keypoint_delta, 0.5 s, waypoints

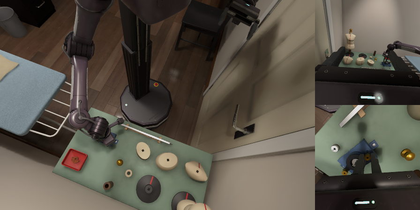R -183 820 160, 1 100 0, 60 0 -80, 15. L 326 403 495, -45 7 -89, -89 -10 44, 110. Base. Camera 886, 7 92 39, 100 -8 0

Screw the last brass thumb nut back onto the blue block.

R501501501523499520474499478 L500500500500500501500500501 B500500500
